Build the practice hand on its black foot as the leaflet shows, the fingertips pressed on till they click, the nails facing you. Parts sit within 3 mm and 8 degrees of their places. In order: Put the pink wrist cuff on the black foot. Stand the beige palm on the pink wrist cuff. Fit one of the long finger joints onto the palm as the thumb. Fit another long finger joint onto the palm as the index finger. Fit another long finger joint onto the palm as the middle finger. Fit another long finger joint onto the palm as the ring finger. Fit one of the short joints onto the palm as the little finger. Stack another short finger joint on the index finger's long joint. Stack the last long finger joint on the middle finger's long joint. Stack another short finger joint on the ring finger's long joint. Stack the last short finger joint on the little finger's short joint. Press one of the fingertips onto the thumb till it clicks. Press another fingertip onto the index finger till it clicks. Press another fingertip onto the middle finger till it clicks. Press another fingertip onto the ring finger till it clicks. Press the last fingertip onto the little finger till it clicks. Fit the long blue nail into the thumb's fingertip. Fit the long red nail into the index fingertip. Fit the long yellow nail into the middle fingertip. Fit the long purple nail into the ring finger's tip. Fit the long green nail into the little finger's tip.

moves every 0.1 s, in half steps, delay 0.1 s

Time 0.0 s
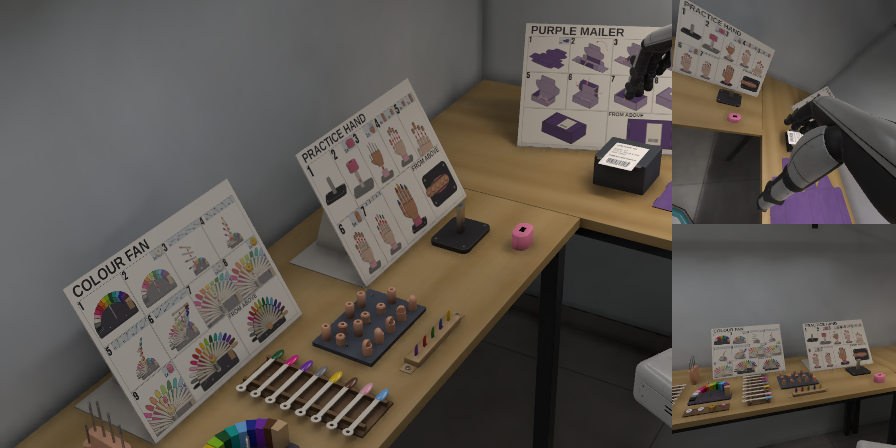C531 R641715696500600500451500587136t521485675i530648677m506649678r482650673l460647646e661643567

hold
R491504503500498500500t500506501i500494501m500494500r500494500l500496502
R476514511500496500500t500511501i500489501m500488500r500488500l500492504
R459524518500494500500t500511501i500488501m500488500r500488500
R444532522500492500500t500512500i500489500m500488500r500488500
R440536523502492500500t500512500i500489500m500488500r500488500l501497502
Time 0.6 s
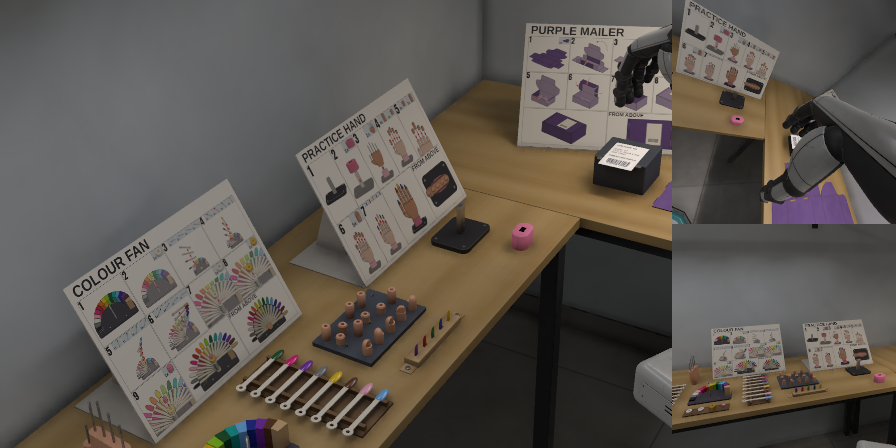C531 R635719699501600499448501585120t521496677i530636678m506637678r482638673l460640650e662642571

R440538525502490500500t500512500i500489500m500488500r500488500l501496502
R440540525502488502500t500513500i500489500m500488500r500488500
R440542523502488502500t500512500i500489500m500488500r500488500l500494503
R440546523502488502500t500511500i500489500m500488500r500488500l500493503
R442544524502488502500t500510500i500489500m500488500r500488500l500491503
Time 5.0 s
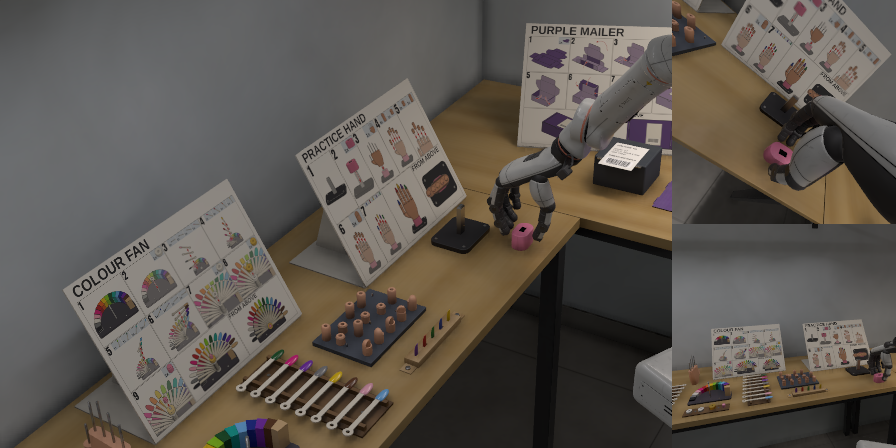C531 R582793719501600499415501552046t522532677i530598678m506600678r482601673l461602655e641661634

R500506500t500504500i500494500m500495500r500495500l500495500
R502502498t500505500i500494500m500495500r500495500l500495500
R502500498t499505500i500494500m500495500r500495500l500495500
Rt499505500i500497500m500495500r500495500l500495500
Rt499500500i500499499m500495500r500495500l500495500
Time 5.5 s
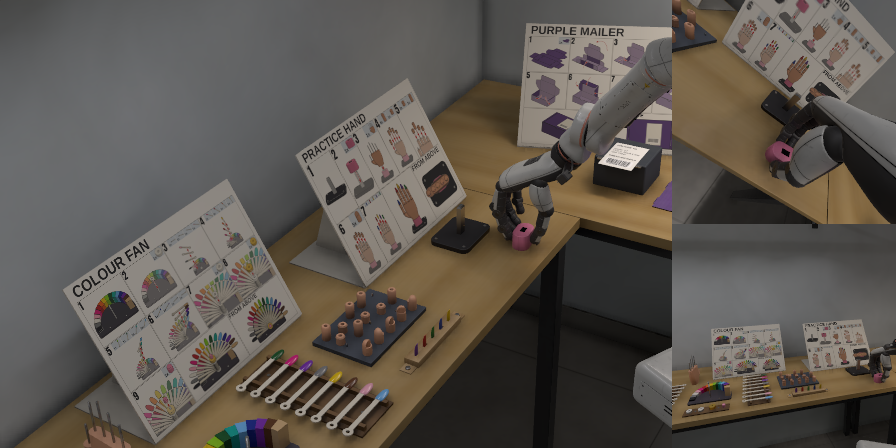C531 R582795719501600500415501552034t521537677i530591679m506593678r482593673l461594655e641662635

Rt500504499i500496499m500499500r500492500l500494500
Rt501509498i500493498m500499499r500494500
Rt501515496i500492498m500499498
R500496498t501515497i500492498m500497499
R500484500500502500500i499491498
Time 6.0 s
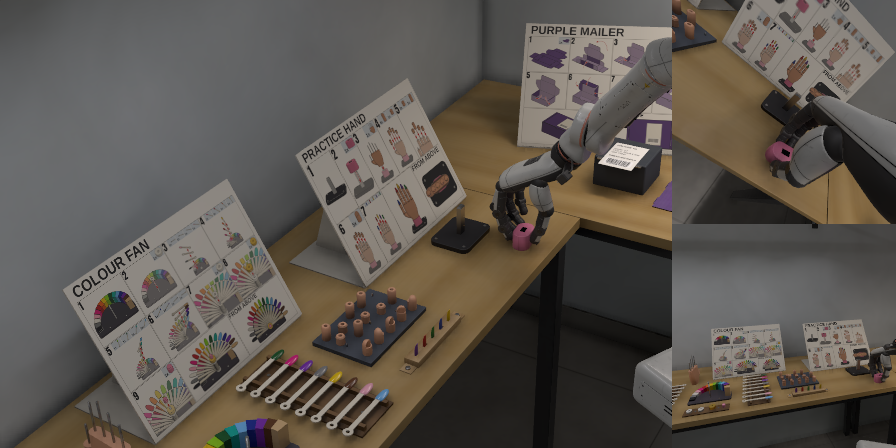C531 R582795719501600500415501552032t521538677i530590678m506592678r482585673l461588655e641662635

R498468500m500496499
R485446504
R471428508i500490497
R449422515500502500500
R430424520
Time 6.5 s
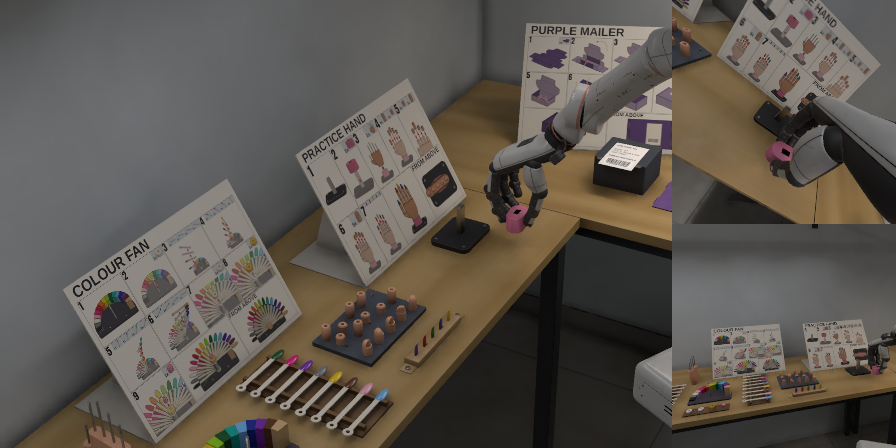C531 R577782721501600500415501553031t521538677i530590679m506592678r482585673l461587655e641659631

R418438524500504500500
R413452525
R415470526
R426486523502502502500
R455508514
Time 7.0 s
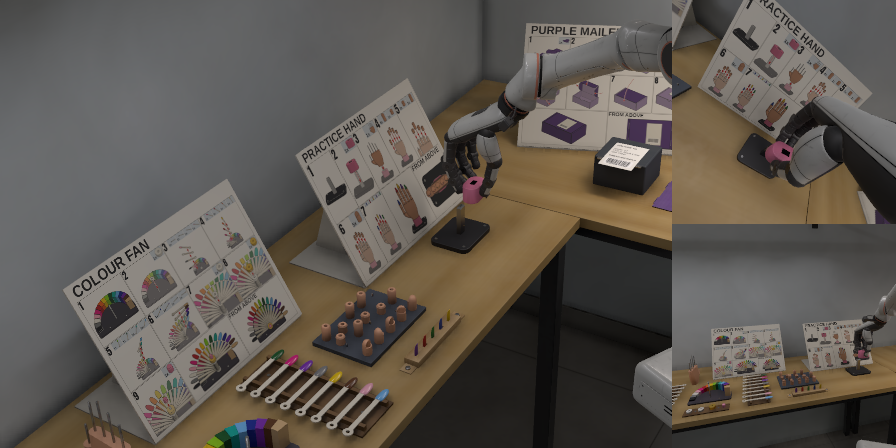C531 R555770728501600499417502555031t521538677i530590679m506592678r482585673l461587655e633663632

R483520504
R498518500502500502500
hold
hold
hold
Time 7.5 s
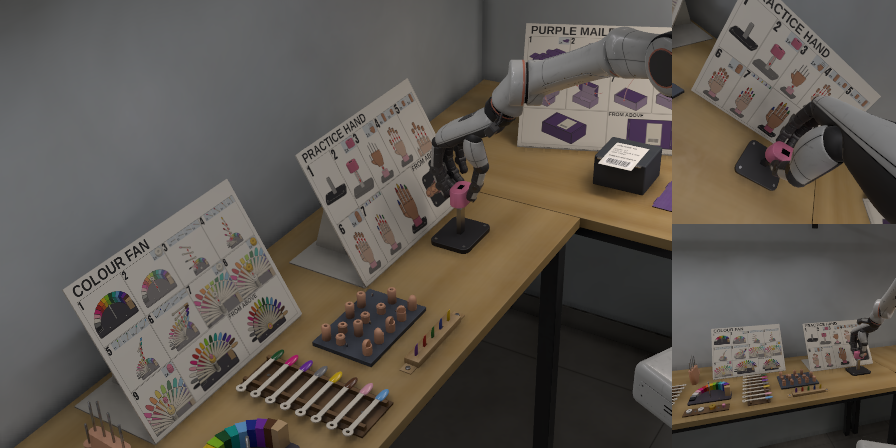C531 R550773730501600499417501556031t521538677i530590679m506592678r482585673l461587655e629667635

hold
hold
hold
R500504500500504502500
R500510500502508502500
R500514498
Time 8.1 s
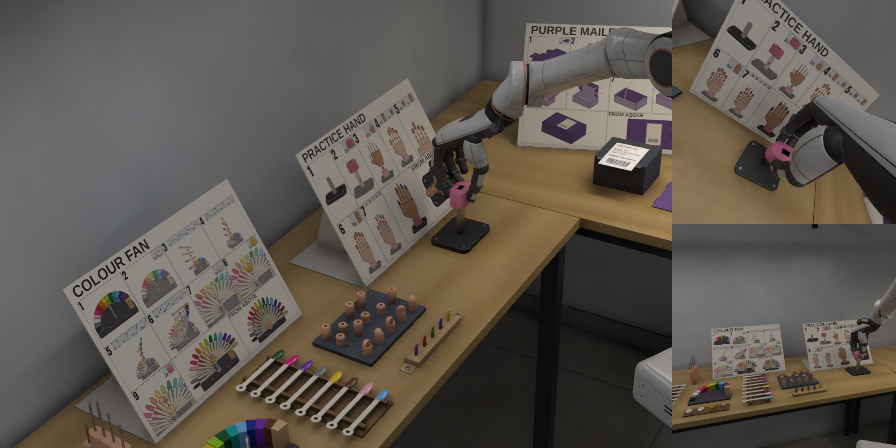C531 R550774730500600499418500558031t521538677i530590679m506592678r482585673l461587655e629667635

R500512498500502500500
R502520498
R502528500t502513497m500496498
R502538498
R502544498
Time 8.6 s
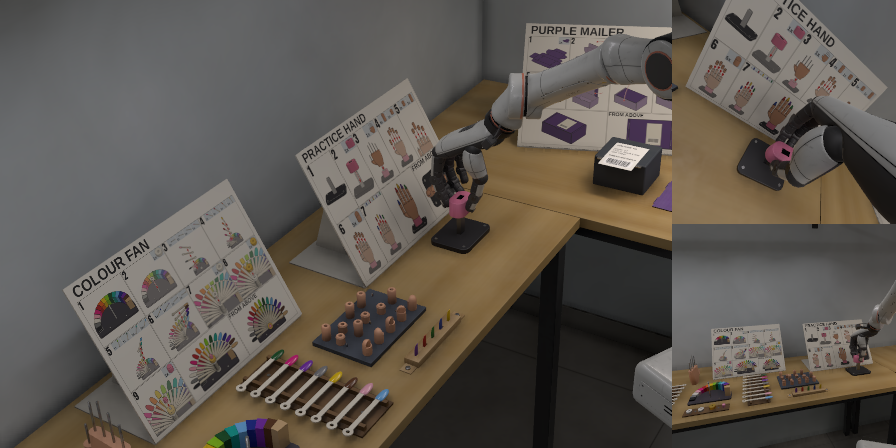C531 R550780730500600499419500559031t521538677i530590679m506592678r482585673l461587655e628668636

R500544498
R500542498
R500530498
R502520498
R502508498
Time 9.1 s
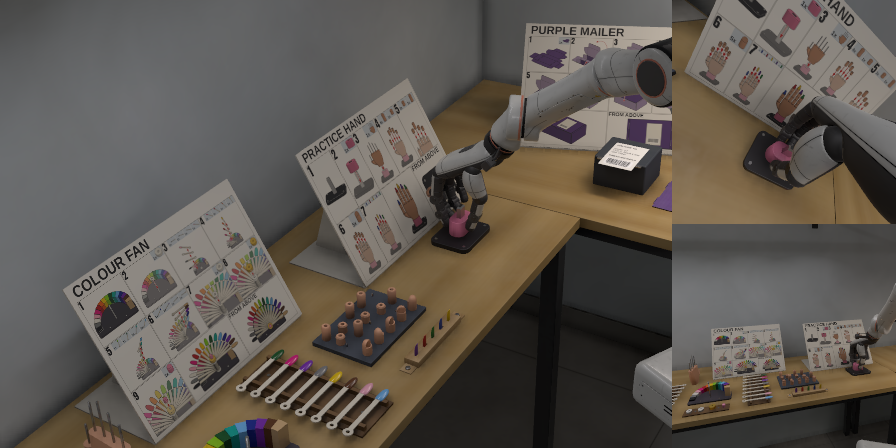C531 R550791730500600499419500559031t521538677i530590678m506592678r482585673l461587655e626673639

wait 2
Rt501507499i499495499m500498500
R500498498t500499500i500499500m500499500
Ri500501500m500501500r500501500l500501500
Rt500498500i500502500m500502500r500502500l500502500
R502498498i500502500m500503500r500503500l500503500
R502492500t500498500i500503500m500503500r500504500l500504500
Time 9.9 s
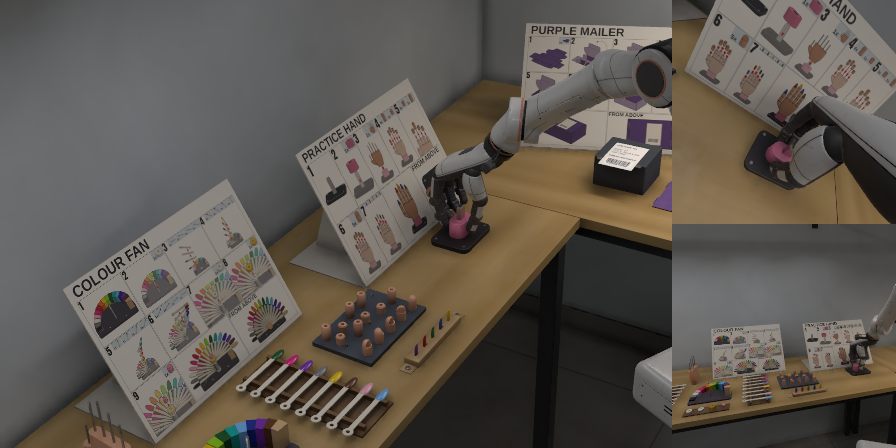C531 R550792730500600499419500559036t521536677i530592679m505593678r482586673l461589655e626673640

R502476500t500493500i500510500m500508500r500512500l500513500
R502458498t500489500i500515500m500513500r500520500l500516501
R500436486t500485500i500517500m500517500r500516500l500517500
R498424471t500488500i500514500m500513500r500514500l500517500
R494424446i500508499r500511500l501511499
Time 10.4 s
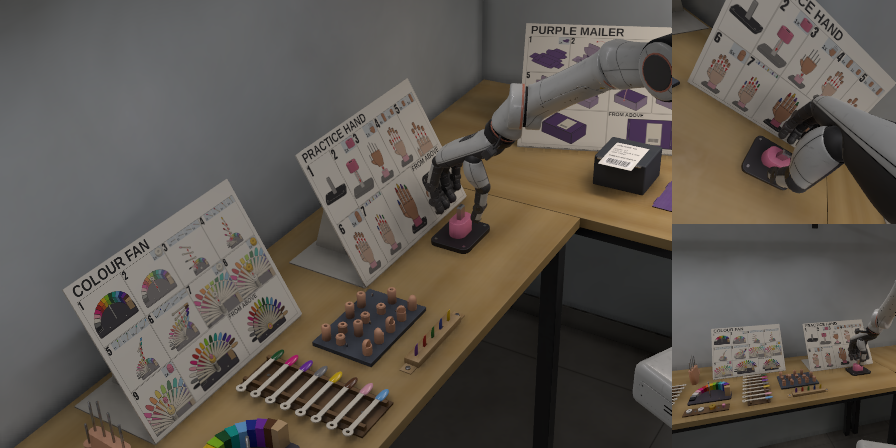C531 R550782728499600500419499559066t521523677i530609679m505610678r482606673l460608655e627669637

R494438422r500508500l501507500
R492450408
R490456403l500501500
R489464399498498498500
R489468399
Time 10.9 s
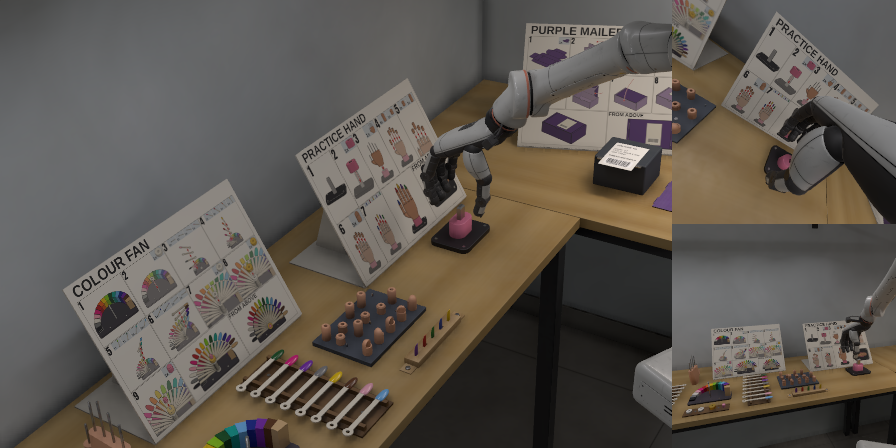C531 R547767706499600501419499559076t521518677i530615678m505614678r482615673l461618655e633655620

R489470399
R489472399498498500500
R489476395
R489478395
R489480399496498497500
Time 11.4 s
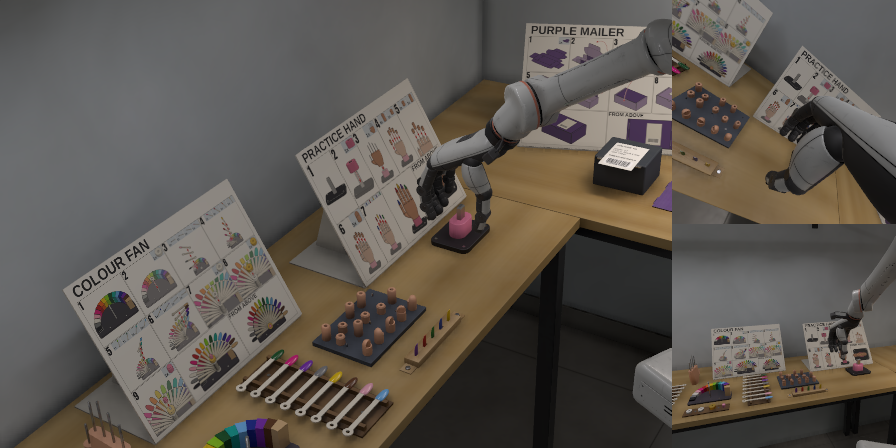C531 R544759678499600501419498558076t521518677i530615678m505614678r482615673l461618655e640647602

R489480395
R489480395
R489480395498498500500
R489482397
R489484395498498498500
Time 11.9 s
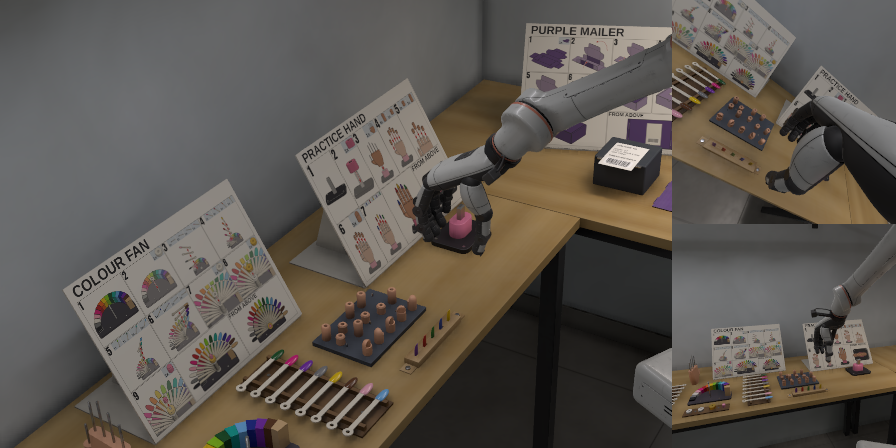C531 R540754651500600501418499558076t521518677i530615678m505614678r482615673l461618655e649643590

R488484393
R487486397
R489488397496498499500
R489488395
R489488395
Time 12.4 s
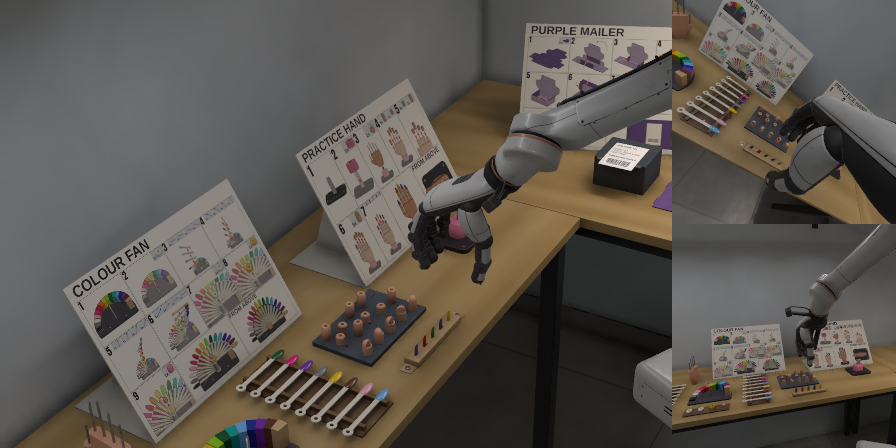C531 R537750622500600501418499557076t521518677i530615678m505614678r482615673l461618655e657642583

R488488395
R489490401
R491492410
R495494428
R496496449
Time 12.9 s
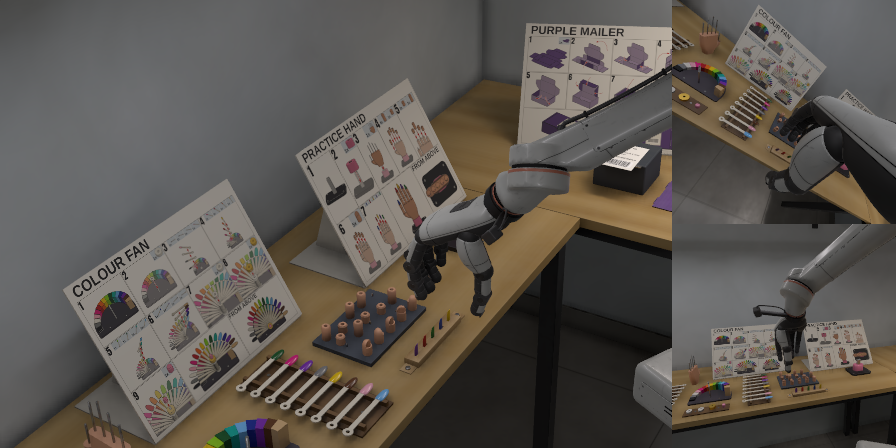C531 R534747596500600501418499557076t521518677i530615678m505614678r482615673l461618655e658642582

R498498473496498497500
hold
R502500500498498500500
hold
hold
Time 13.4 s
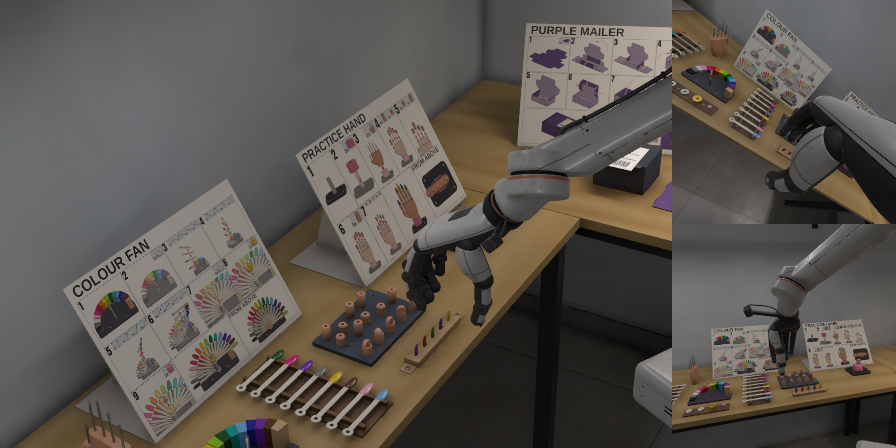C531 R533747591501600500417501556076t521518677i530615678m505614678r482615673l461618655e657642582

R502498502 B500504500
B500512500
B500522500
B501530500
B501538500
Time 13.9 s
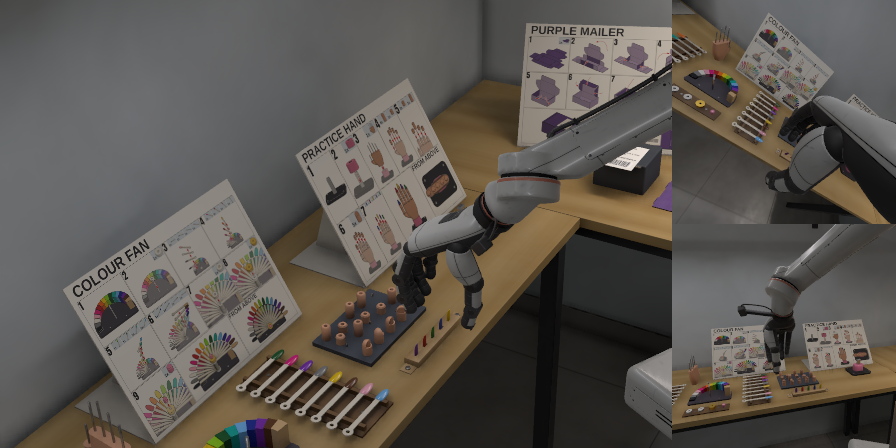C531 R528747588501600500417501556076t521518677i530615678m505614678r482615673l461618655e653642579

B501545499
B500552499
B500557500
B501562500
B501564499
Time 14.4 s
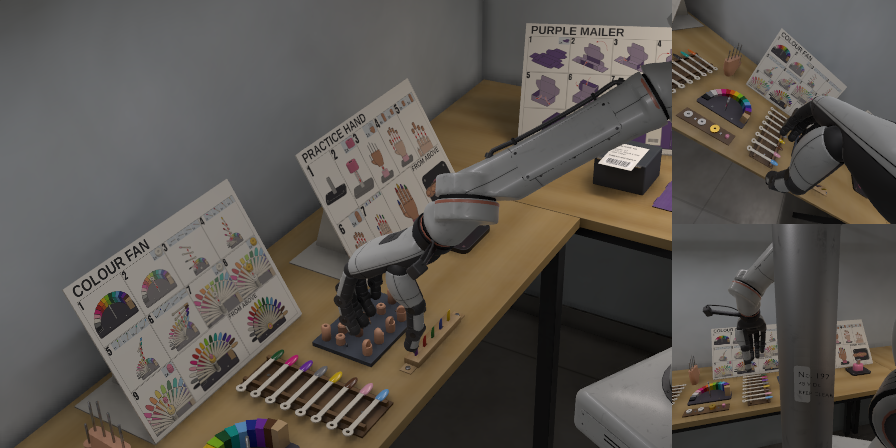C531 R503747575501600500417501556076t521518677i530615678m505614678r482615673l461618655e631642567

B501568499
B501569500
R502498500 B501570500
B501568500
B501566499
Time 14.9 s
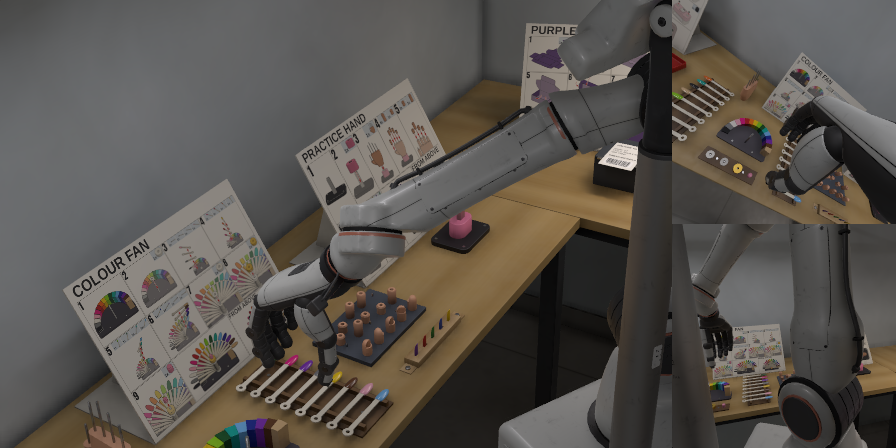C531 R471747557501600500417501556076t521518677i530615678m505614678r482615673l461618655e598642549

B501563499
B501559500
B501552500
B500546499
B500540500
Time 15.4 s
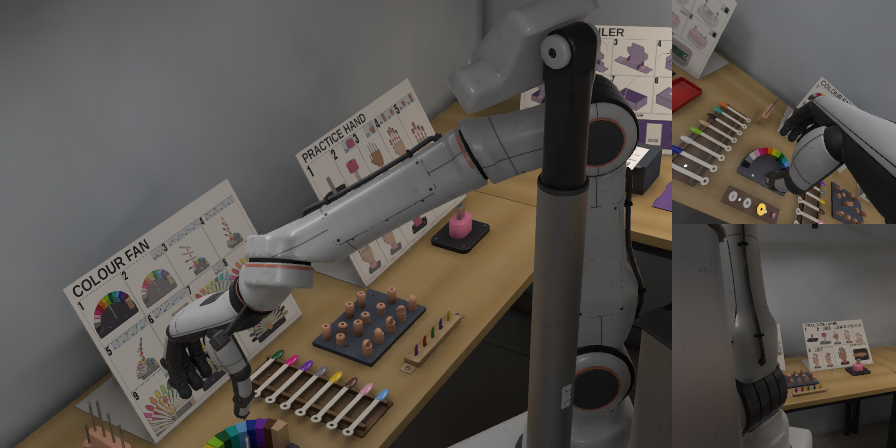C531 R442747542501600500417501556076t521518677i530615678m505614678r482615673l461618655e569642533

B500533500
B501524500
B501514500
B500506500
hold
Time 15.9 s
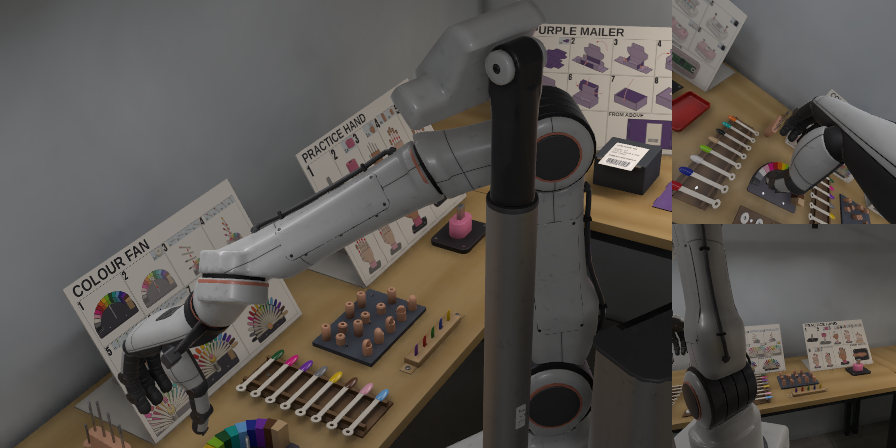C531 R430747535501600500417501556076t521518677i530615678m505614678r482615673l461618655e555642526

hold
hold
hold
hold
hold
R486498512500516500500
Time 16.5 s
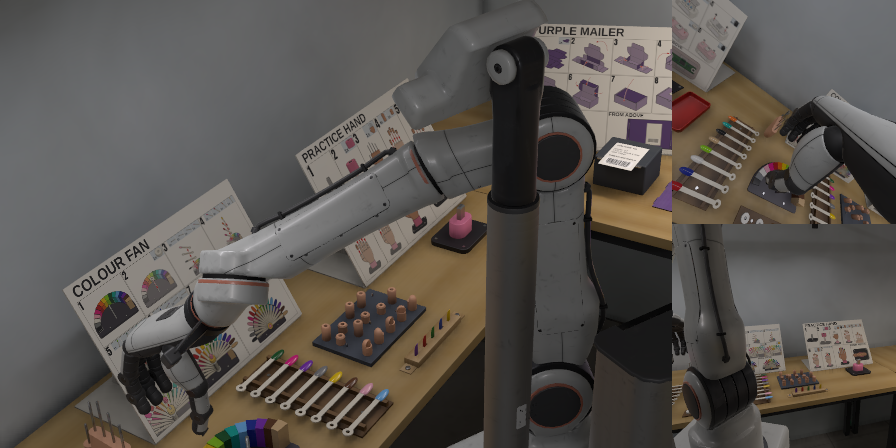C531 R430747535501600500417501556076t521518677i530615678m505614678r482615673l461618655e555642525

R470496524500534500500
R457496532500548500500
R452496539502558500500
R452498539502562500500
R454500536502564500500
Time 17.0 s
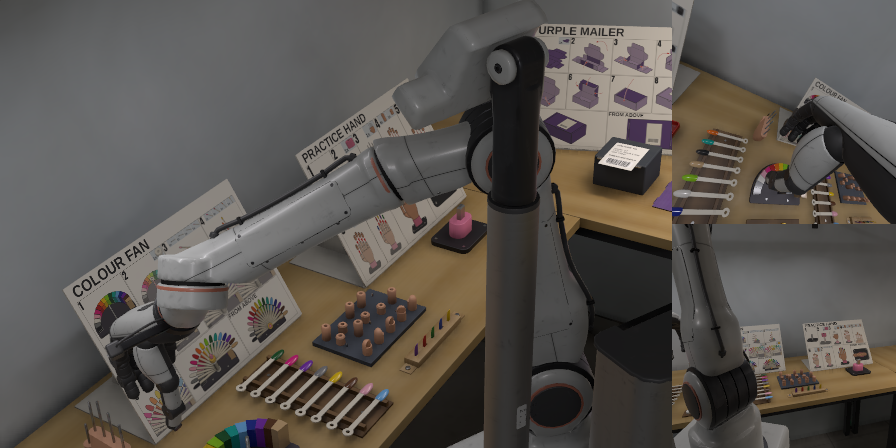C531 R421746543501600499446501584076t521518677i530615678m505614678r482615673l461618655e536645524

R456502534502566500500
R459502532502564500500
R457504532502564500500
R456506534502562500500
R456512536500562498500
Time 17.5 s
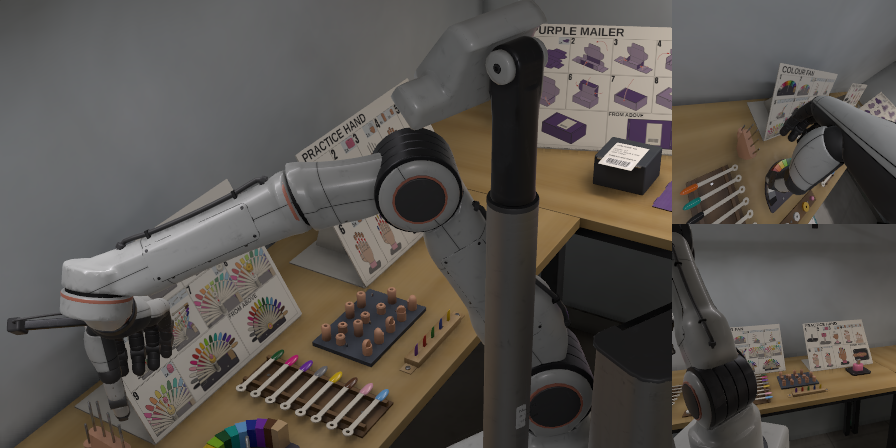C531 R410747551500600500498500600076t521518677i530615678m505614678r482615673l461618655e514653523

R458514534500560498500
R463522531500556500500
R468530527500550500500
R475534520500542500500
R488534510500526502500
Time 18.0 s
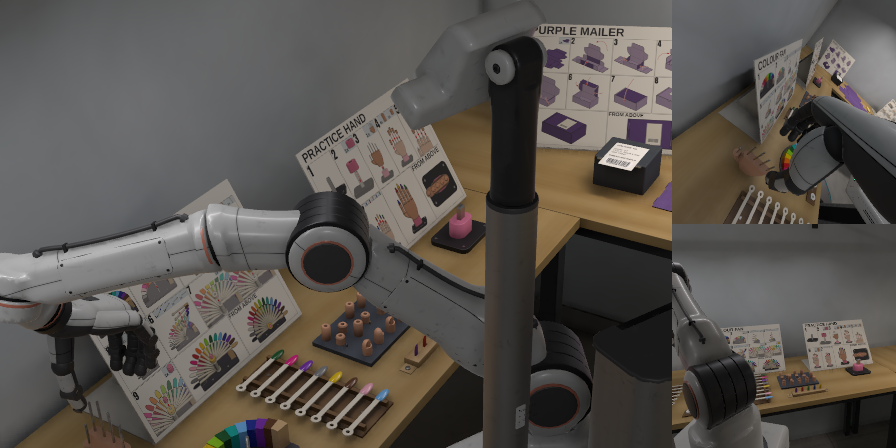C531 R397752561501600500555499583076t521518677i530615678m505614678r482615673l461618655e484681527

R497526504500514502500
hold
hold
hold
hold
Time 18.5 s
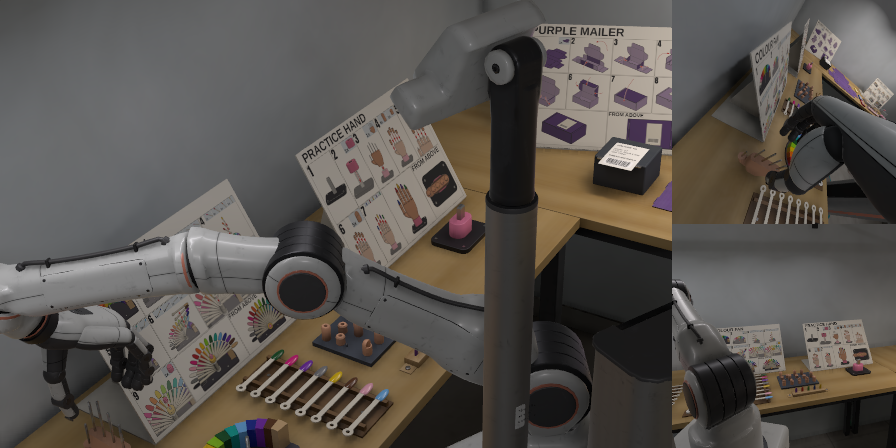C531 R396757561501600500563500578076t521518677i530615678m505614678r482615673l461618655e482685528

hold
hold
R504498501
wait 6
R504510499t500505500i500495500m500495500r500495500l500495500
R504526499
R502542498t500505500i500495500m500495500r500495500l500495500
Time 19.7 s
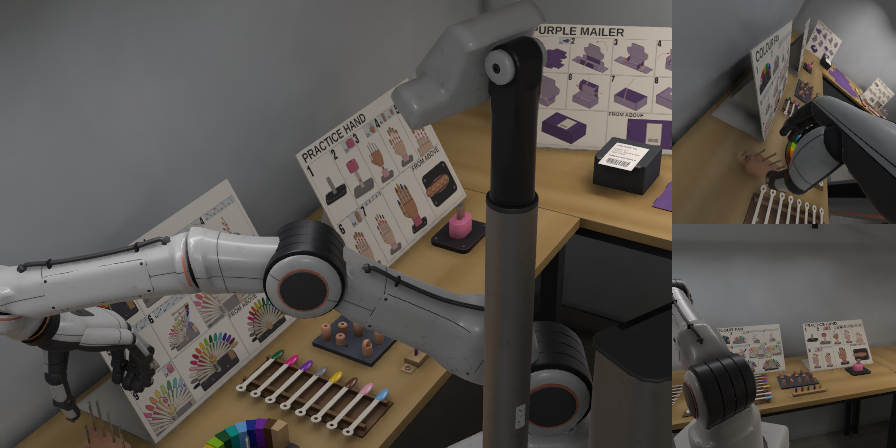C531 R396759561501600500563500578071t521520677i530612678m505612678r482613673l461615655e482685528

R502552498t500504500i500495500m500495500r500495500l500495500
R504558499t500504500i500495500m500495500r500495500l500495500
R504558501t500504500i500495500m500495500r500495500l500495500
R504554501t500505500i500495500m500495500r500495500l500495500
R502546500t500505500i500496500m500495500r500495500l500495500
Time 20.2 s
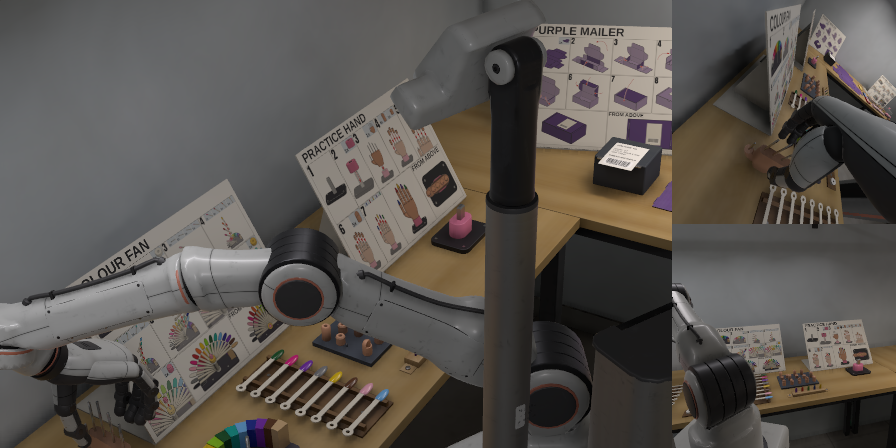C531 R397774561501600500563500578057t521526677i530605678m505604678r482605673l461608655e481688528

R502536498t500505500i500496500m500495500r500495500l500495500
R502528498t500505500i500496500m500495500r500495500l500495500
R502520498t500506499i500496500m500495500r500495500l500495500
R504512501t500506499i500496500m500495500r500495500l500495500
R502504500t500505500i500496500m500495500r500495500l500495500
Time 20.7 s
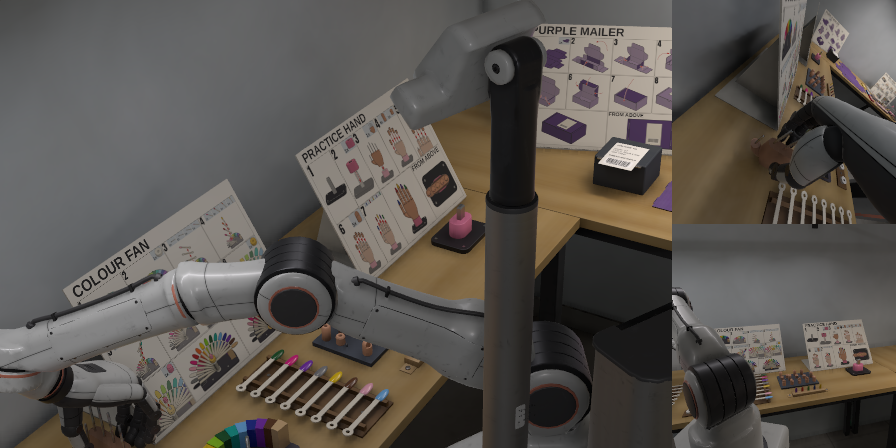C531 R397783561501600500563500578042t521534677i530598678m506596678r482597673l461600655e479691528

R502500500t500504500i500496500m500495500r500495500l500495500
Rt500503500i500496500m500495500r500495500l500495500
Rt500504500i500496500m500495500r500495500l500495500
Rt500504500i500496500m500495500r500495500l500495500
Rt500504500i500496500m500495500r500495500l500495500
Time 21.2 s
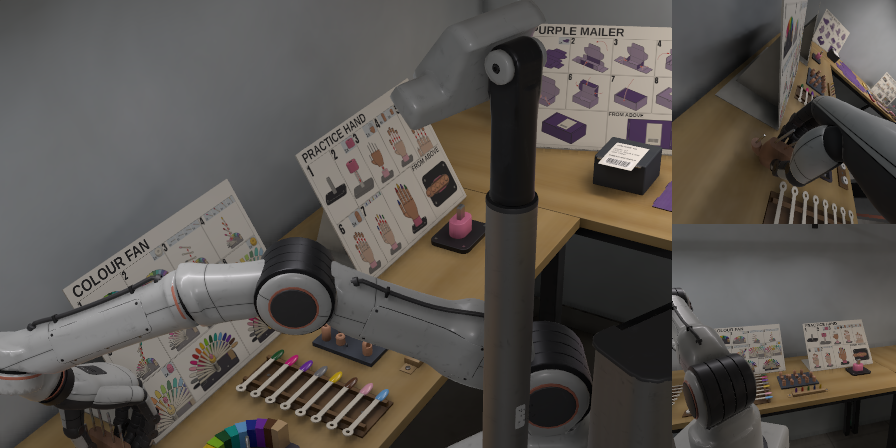C531 R397784561501600500563500578029t522540677i530592678m506588678r483589673l461592655e479691528

Rt500504500i500496500m500495500r500495500l500495500
Rt499500500i500495500m500500499r500495500l500495500
Ri500495500r500494500l500495500
Ri500495500m500501499r500499500l500495500
Rt500506499i500499500m500498500r500499499l500499500
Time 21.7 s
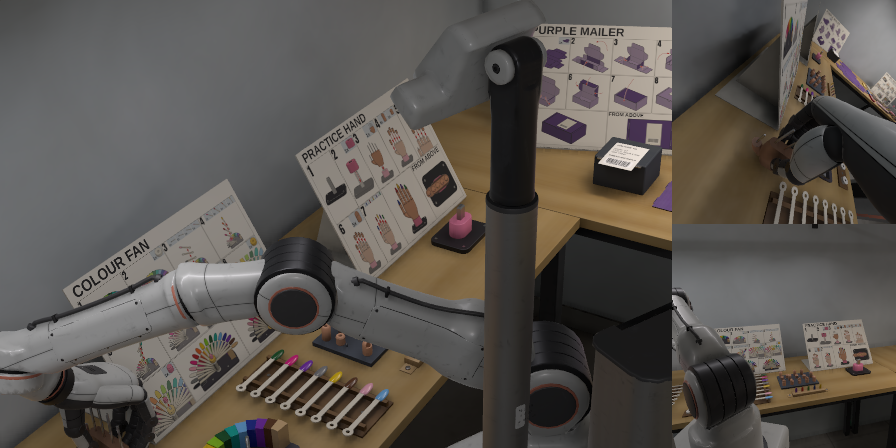C531 R397784561501600500563500578024t521541677i530586678m506586677r482582673l460584655e479691528

Rt501514496i500497498m500496499r500499499
Rt502521494i499493497m500495498r500497499
Ri499491497m500495499
Ri499490497m501495498
Rt500517495
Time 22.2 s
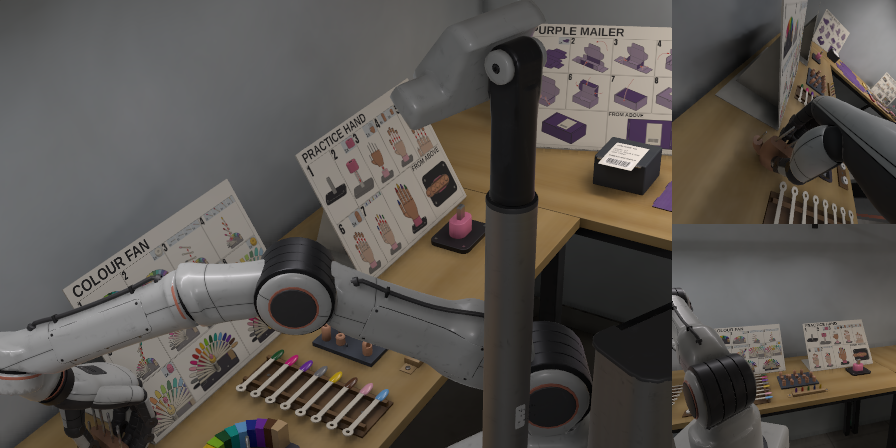C531 R397784561501600500563500578020t523545676i529587678m506585677r482582673l460583655e479691528

hold
R502496500
R504484501500498500500
R504468501500494500500
R508442503500488500500
R515424506500482500500
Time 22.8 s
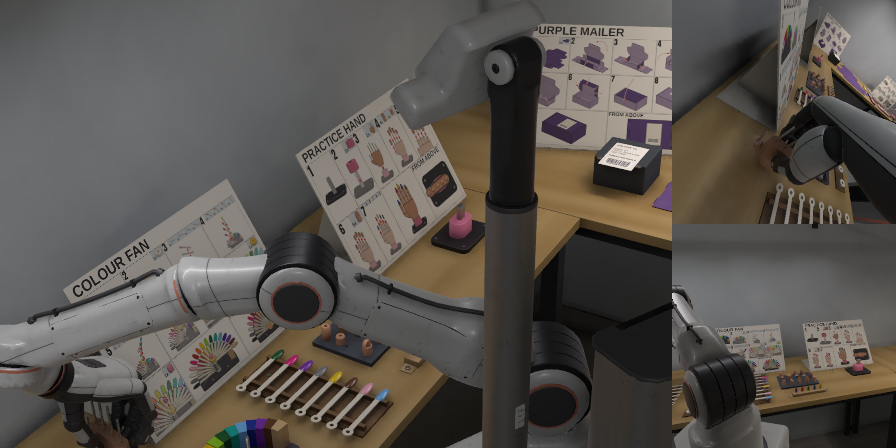C531 R397780562501600500560500580020t522544676i529587678m506585677r482582673l460583655e480689528

R528410516500474500500
R541408526500470500500
R553414536500468500500
R562424544502466500500
R571438549502464500500
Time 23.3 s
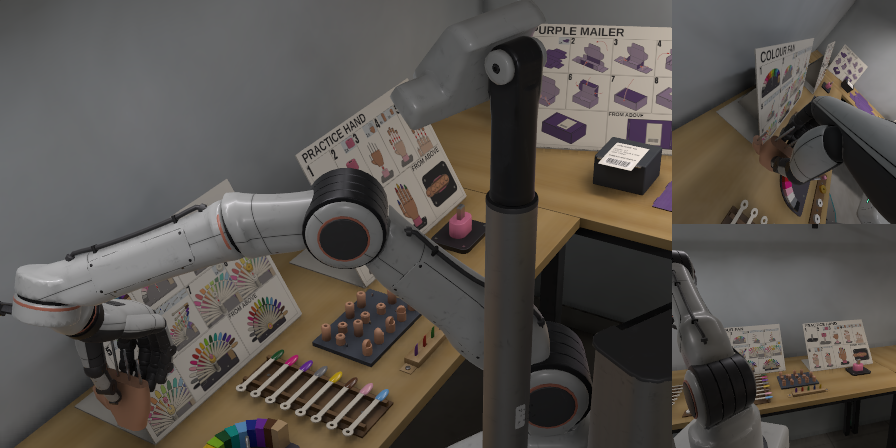C531 R407758568500600499536501593020t522545676i529587678m506585677r482582673l460583655e496667529

R577446552500462498500
R581458555500462498500
R584464557502462500500
R586472558502462500500
R586476559502462500500t499517495r500497499
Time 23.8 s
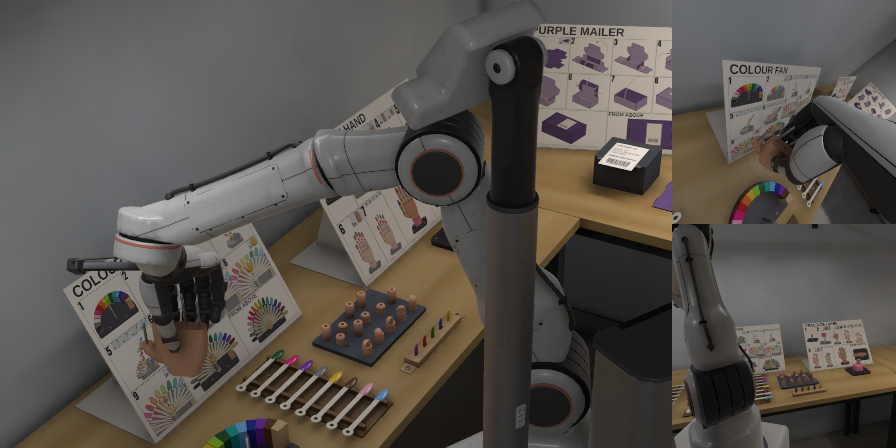C531 R428746583500600499500501600020t522545676i529587678m506585677r482582673l460583655e525648531

R586482559502462500500
R586484559502460500500
R586488561500460498500
R586492561500462500500
R579496554502466500500
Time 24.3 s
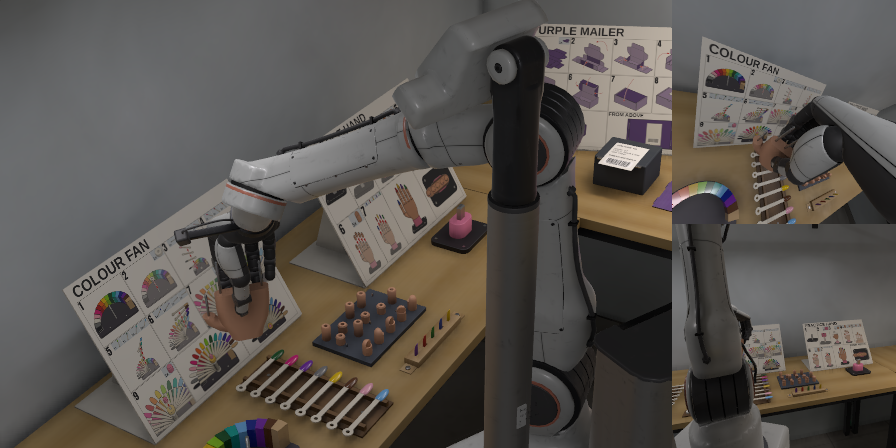C531 R451743600501600499461501592020t522544676i529587678m506585677r482581673l460583655e552642528

R573498550502470500500
R566498546502474500500
R560500543502478500500
R555502537500480498500
R555502537500480498500
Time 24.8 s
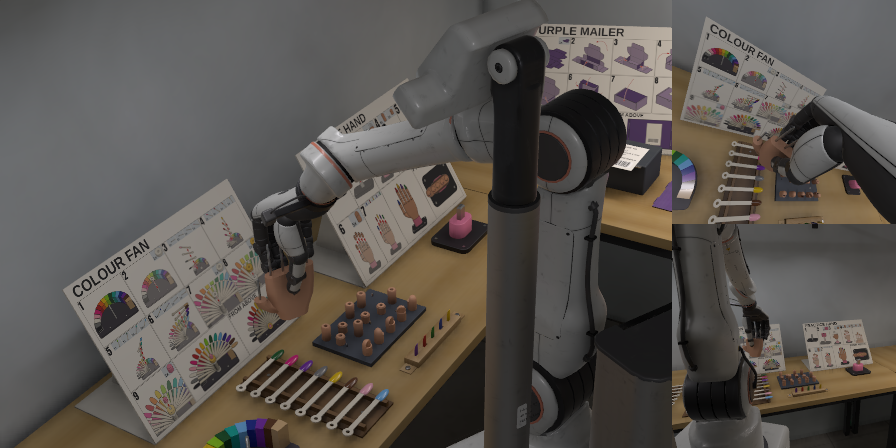C531 R469744612501600500438501579020t522544676i529587678m506585677r482581673l460583655e562642523

R555502539502480500500t498517495r501497499
R557504539502480500500
R559506539500480498500
R560506543500478498500
R562506544500478500500
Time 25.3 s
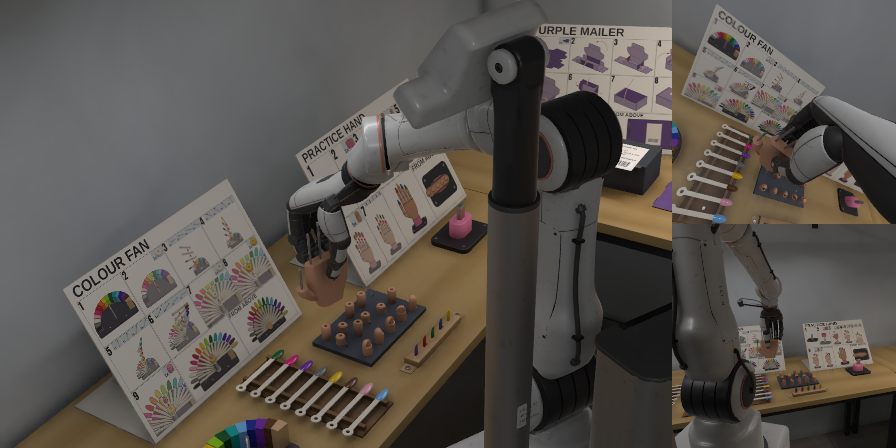C531 R484745623501600500424501565020t522544676i529586678m506585677r482582673l460583655e561642522

R550506534500484500500
R535506523500490498500
R517504511
hold
R500496498
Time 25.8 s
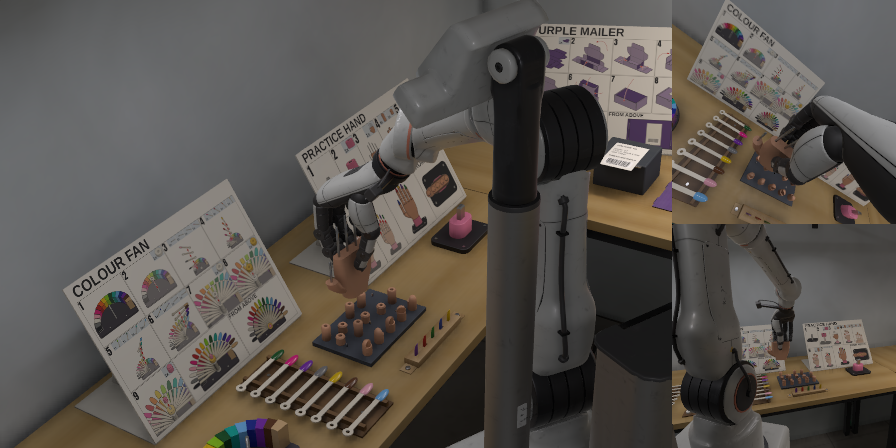C531 R494747630501600500417501556020t522544676i529586678m506585677r482582673l460583655e558642527

R500496498502500500500
hold
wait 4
R500500498
hold
R500498498500498500500
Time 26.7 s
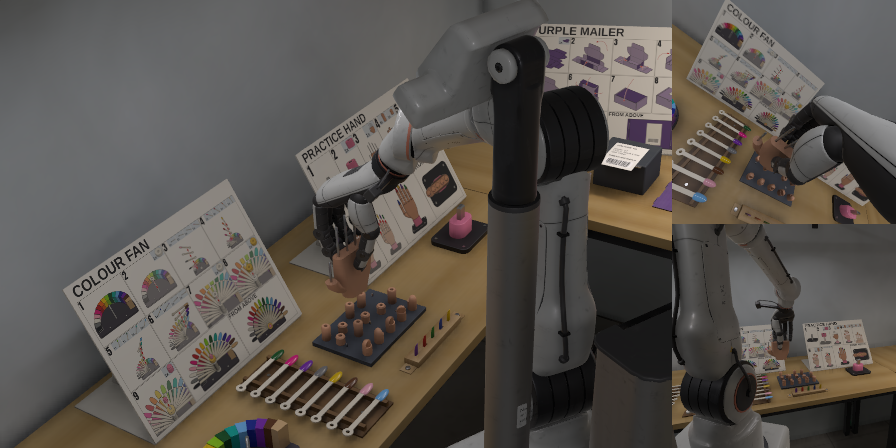C531 R493747629501600501418501557020t522544676i529586678m506585677r482582673l460583655e558642527

hold
hold
R502498500
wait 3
Rt497516495i500489496m500495498 B500498500
B501492500
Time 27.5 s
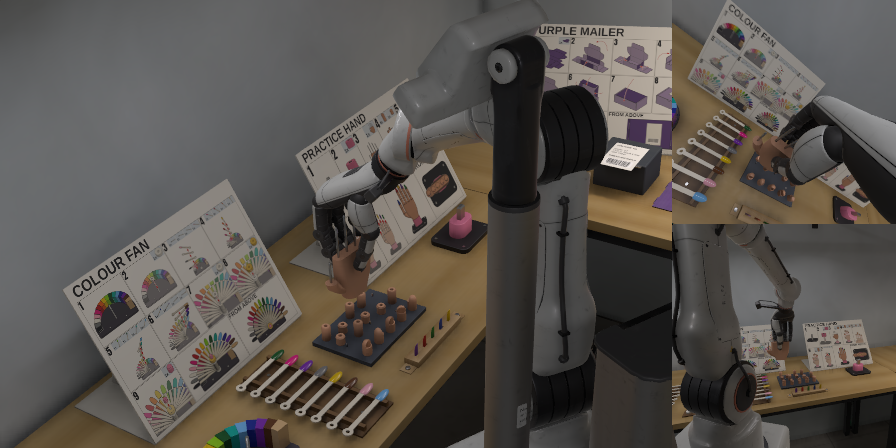C531 R493747629501600500417501556020t522544676i529586678m506585677r482582673l460583655e558642527

B503484500
B504475500
Ri500491497 B505467500
B506460500
B507453501
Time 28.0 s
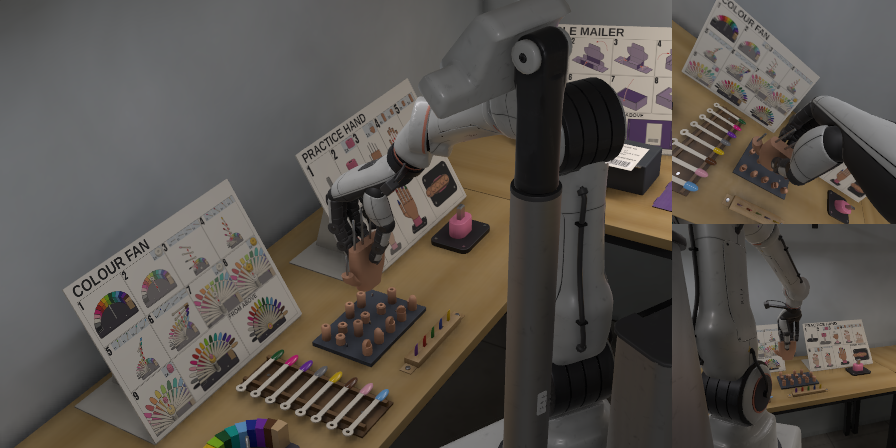C531 R501747636501600501417501556020t521544676i530585677m506584677r482582673l460583655e566642534

B508447501
B508441500
B509438500
Rt499517495 B509435501
B510432501
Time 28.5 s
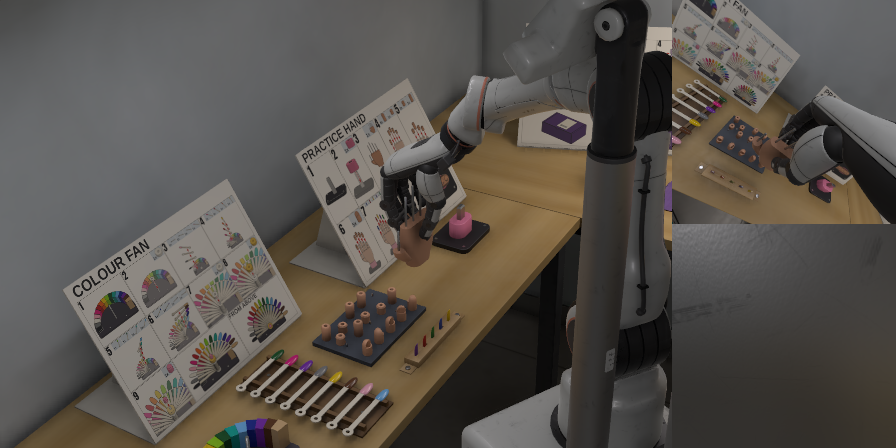C531 R525747654501600501417501556020t521544676i530585677m506584677r482582673l460583655e590642552

B510430500
B510431500
B510432501
B510435501
B509438500
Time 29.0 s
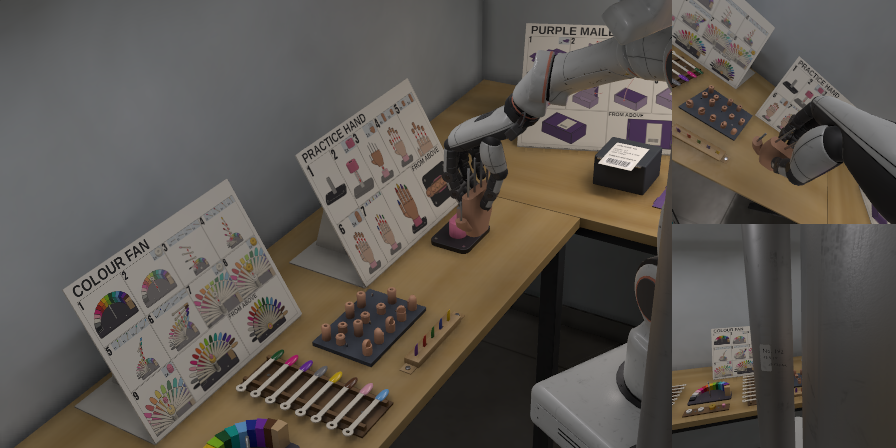C531 R555747677501600500417501555020t521544676i530586677m506584677r482582673l460583655e620642575

B508442500
B507448500
B507454500
B506460500
B505468501
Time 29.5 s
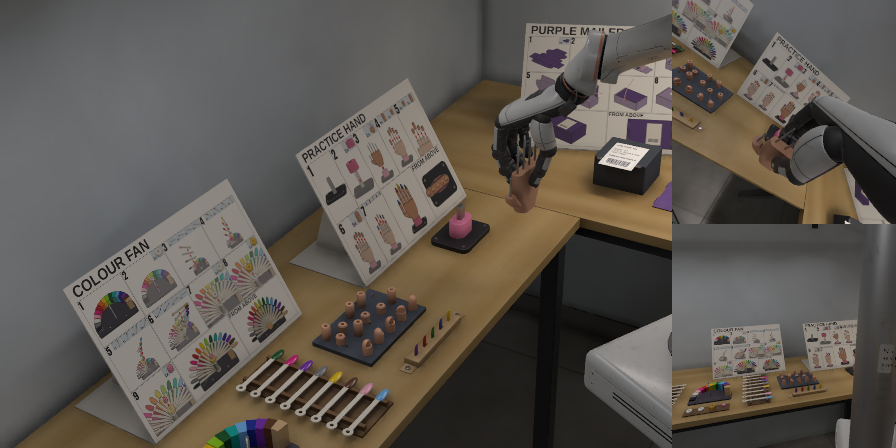C531 R579747696501600500417500555020t521544676i530586677m506584677r482582673l460583655e644642594

B504476501
B502485500
B501493500
hold
hold
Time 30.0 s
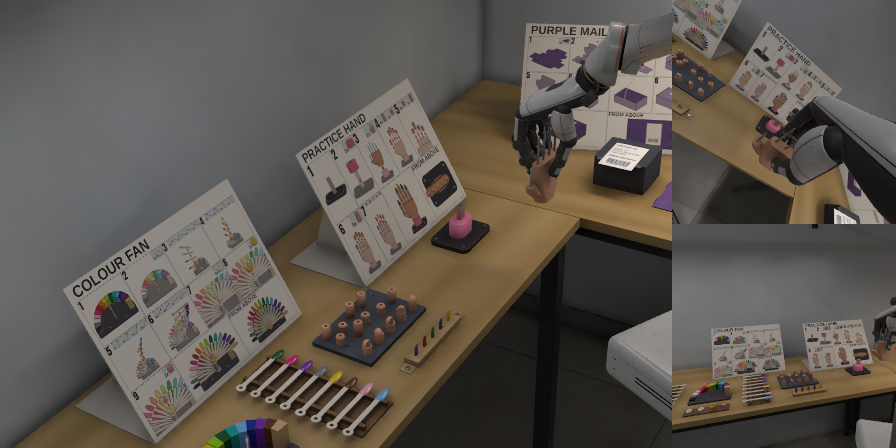C531 R588747703501600500417500555020t521544676i530586677m506584677r482582673l460583655e653642601

hold
hold
R484498510
R464498525
R443500540
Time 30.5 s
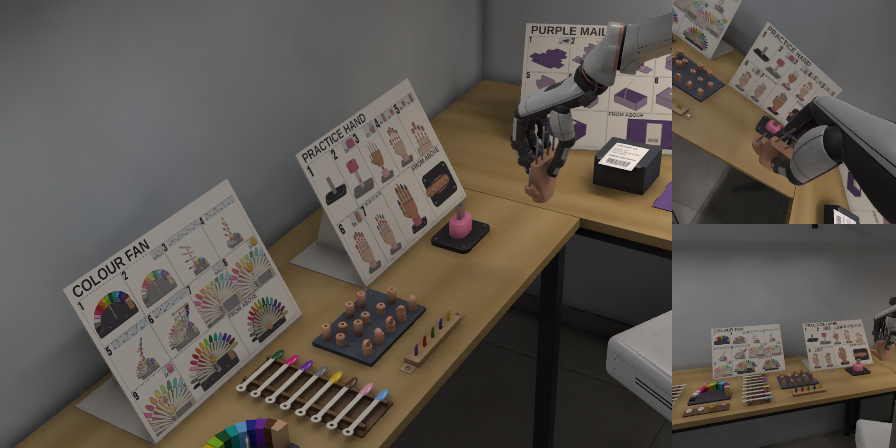C531 R587747704501600501417500555020t521544676i530586677m506584677r482582673l460583655e653642603

R430500550
R419504557
R414510558
R414518560502502502500t500517496
R419524557
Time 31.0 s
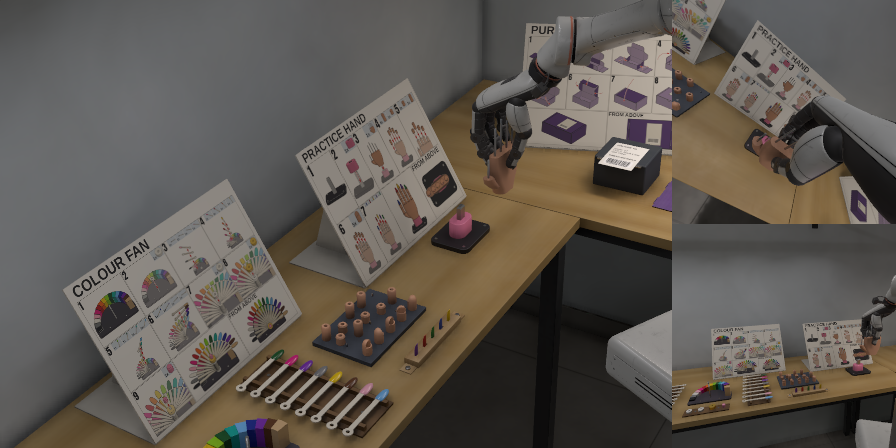C531 R567749718502600499417502555020t521544676i530586677m506584677r482582673l460583655e642645621

R430536546
R448546535
R473544518
R493532507
R502514500
